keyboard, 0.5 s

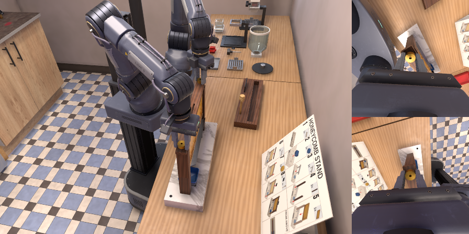R -24 661 611, 0 100 0, -94 0 34, 27. L 60 657 970, 0 100 0, 64 0 -77, 27. Base. Camera 981, -4 66 75, 100 6 0

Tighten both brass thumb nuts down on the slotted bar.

R> e57 x10 L> a1 e58 x8
